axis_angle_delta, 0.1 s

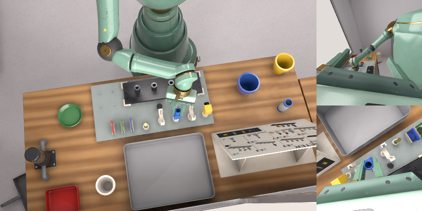R 542 -270 134, 30 -28 -91, -69 -72 0, 22. L 381 103 523, -26 -96 -7, -87 26 -42, 110. Base. Camera 794 -536 1367, -25 17 -96, 54 84 1

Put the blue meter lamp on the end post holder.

right position: 0.0 0.0 0.4; rotation: 0.39 -0.86 -0.33 0.1; gripper: 0.0
left position: 0.0 0.0 0.0
base: 0.0 0.0 0.0
